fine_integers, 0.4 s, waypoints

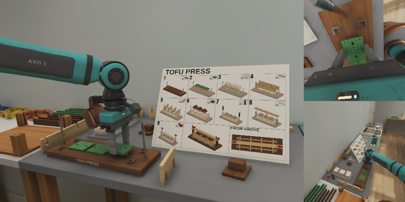R 561 -262 901, 0 1 -100, -98 -20 0, 57. Base. Camera 126 -773 1185, 75 63 -22, 63 -77 -7
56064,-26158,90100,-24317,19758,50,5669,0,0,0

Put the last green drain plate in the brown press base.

56181,-26356,89034,-24499,19728,49,4681,0,-9,0
